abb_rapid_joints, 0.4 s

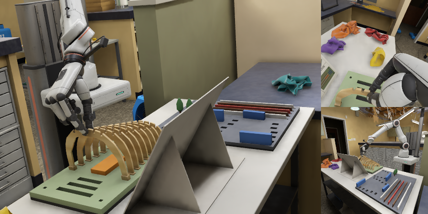R joints 35 21 104 -45 30 81, 597 -414 181, 33 8 -94, 6 -100 -7, 0, tips 22 55 176, 24 76 178, 9 64 89, -14 61 80, -31 59 72. Torso joints 484. Base. Camera 1503 -1082 575, -64 70 -31, 76 65 -10
MoveAbsJ [35.5,20.7,103.9,-45.2,29.6,81.0], vmax, fine, tool0;
g_MoveTo 0.0;
Set_thumb [22.0,55.5,175.8];
Set_index [23.8,75.6,177.9];
Set_middle [9.2,64.2,88.9];
Set_ring [-14.1,61.4,79.7];
Set_little [-31.1,59.3,72.3];
Set_torso [483.6];
Set_base [0.0,0.0,0.0];

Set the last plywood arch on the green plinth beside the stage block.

MoveAbsJ [33.5,19.3,107.7,-57.6,28.3,94.2], vmax, fine, tool0;
Set_thumb [25.7,72.4,169.9];
Set_index [26.2,59.2,171.2];
Set_middle [9.2,63.9,89.1];
Set_ring [-14.3,61.7,79.4];
Set_little [-30.4,58.7,72.9];
Set_base [-0.1,-0.1,0.0];
